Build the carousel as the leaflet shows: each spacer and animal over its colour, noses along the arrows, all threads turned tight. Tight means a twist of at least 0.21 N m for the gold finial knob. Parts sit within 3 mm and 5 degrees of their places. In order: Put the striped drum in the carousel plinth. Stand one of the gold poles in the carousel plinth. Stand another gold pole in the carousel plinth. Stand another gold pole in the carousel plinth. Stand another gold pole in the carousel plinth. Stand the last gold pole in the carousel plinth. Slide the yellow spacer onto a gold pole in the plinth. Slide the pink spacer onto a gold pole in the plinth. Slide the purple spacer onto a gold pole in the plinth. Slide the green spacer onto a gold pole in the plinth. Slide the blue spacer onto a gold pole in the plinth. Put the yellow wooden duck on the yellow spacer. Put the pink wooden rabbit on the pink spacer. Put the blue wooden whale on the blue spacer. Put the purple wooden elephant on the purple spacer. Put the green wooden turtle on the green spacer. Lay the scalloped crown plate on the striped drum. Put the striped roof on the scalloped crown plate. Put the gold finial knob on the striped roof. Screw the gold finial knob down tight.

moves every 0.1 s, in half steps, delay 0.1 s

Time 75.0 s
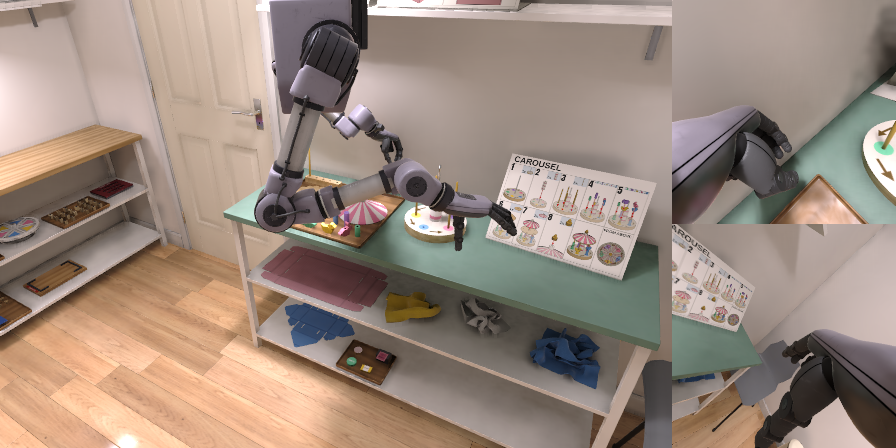C531 R578644469536592487593465510096t515488623i526605624m505606625r484606622l460602603e459626479 L550677659520596478424500435026t515474624i522433626m505433626r489460566l473463560e454588666

B465473503
B458468504
B453464504
B451463504
B452464504
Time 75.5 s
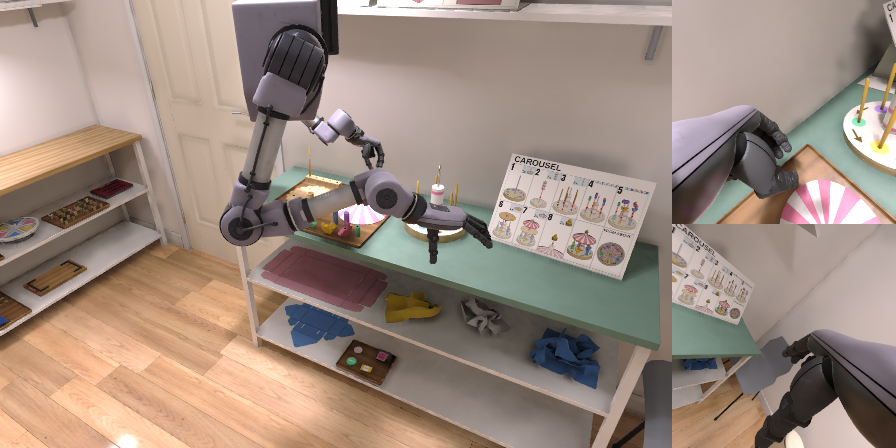C531 R558644456536592487593465511096t515488623i526605624m505606625r484606622l460602603e440626464 L528677645520596478425500434026t515474624i522433626m505433626r489460566l473463560e432588652

B457467504
B463471504
B471478503
B482487502
hold
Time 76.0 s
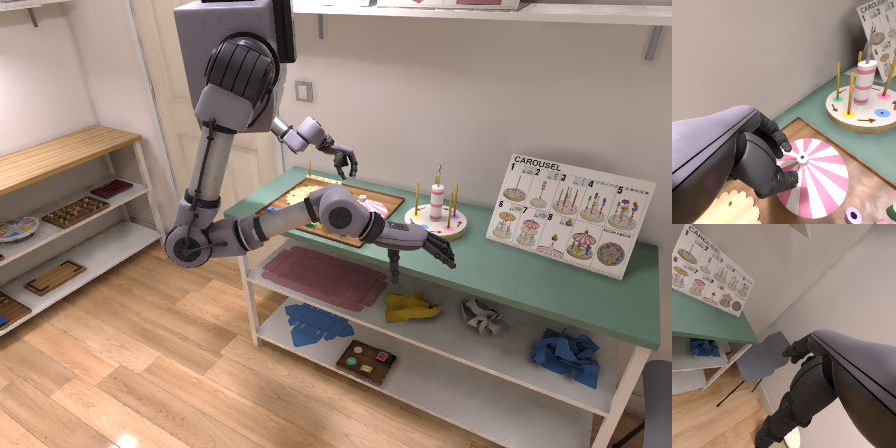C531 R536644440536592488593465512096t515488623i526605624m505606625r484606622l460602603e418626448 L503678629520596478426500433026t515474624i522433626m505433626r489460566l473463560e408588635

hold
hold
hold
hold
hold
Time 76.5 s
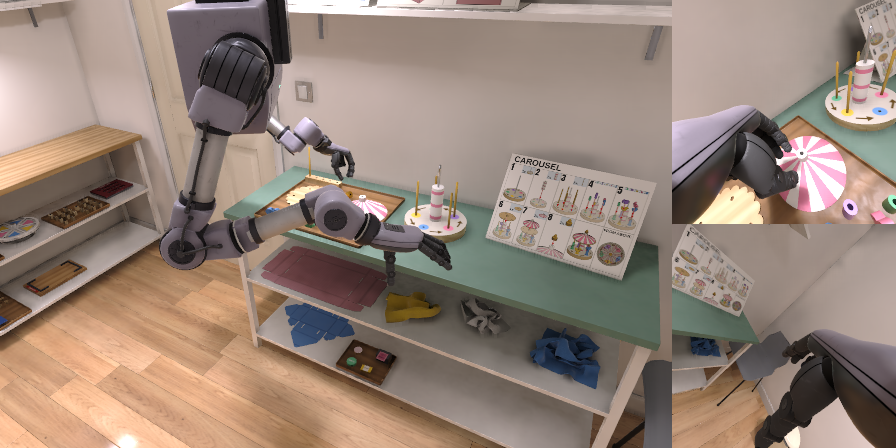C531 R535644440536592488593465512096t515488623i526605624m505606625r484606622l460602603e417626447 L502677629520596478426500433026t515474624i522433626m505433626r489460566l473463560e406588634

L487514514498494504500
L471528527494486508500
L454542542492480510500
L444550556492474512500
L431554565491466514500
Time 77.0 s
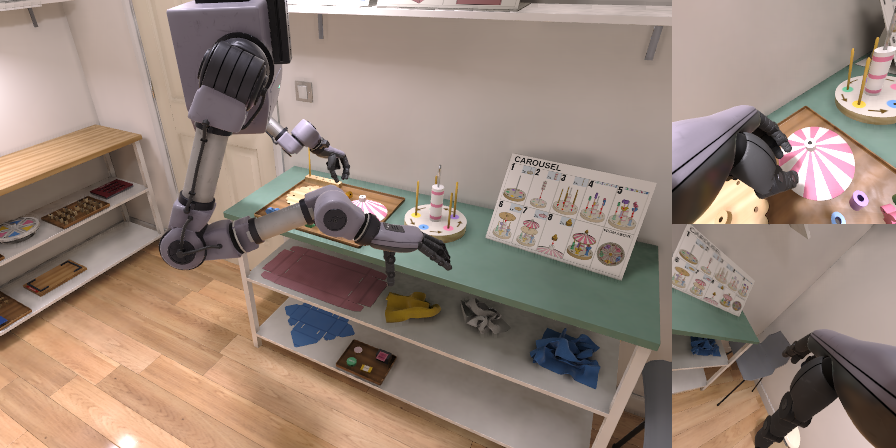C531 R535644440536592488593465512096t515488623i526605624m505606625r484606622l460602603e417626446 L496683634518595476432494427026t515474624i522433626m505433626r489460566l473463560e406587633

L423554573491462516500
L417550579491458514500
L419544583496456512500
L418536589498452510500
L426526591500450508500
